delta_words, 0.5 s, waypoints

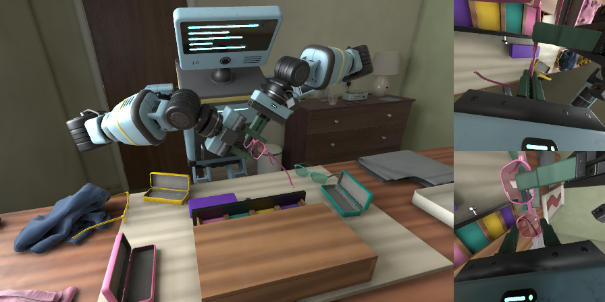R 65 231 549, 80 57 18, 55 -82 14, 45. L 59 225 625, -54 83 -12, -83 -55 -9, 3. Base. Camera 1277, -2 39 92, 100 5 0

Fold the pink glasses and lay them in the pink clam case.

R right 0 close 5 L right 2 up 3 open 15 B500500500
